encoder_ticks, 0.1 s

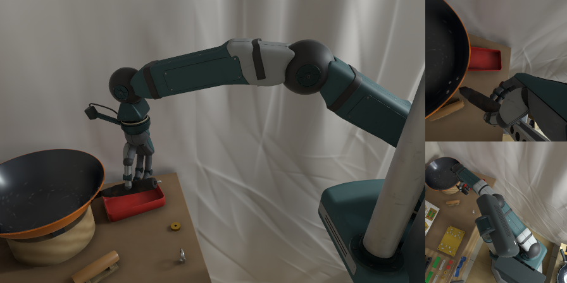R joints -75 52 54 78 98, 192 634 981, -57 18 -80, 72 -35 -59, 29, tips 15 23 124, 24 67 126, 6 67 126. Torso joints 611. Base. Camera -425 505 1468, 85 -8 -52, -9 -100 1
1190,2641,2659,2936,3168,29,15,23,124,24,67,126,6,67,126,611,0,0,2048

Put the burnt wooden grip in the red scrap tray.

1189,2641,2659,2936,3169,23,15,27,124,24,66,126,6,67,125,611,0,0,2048
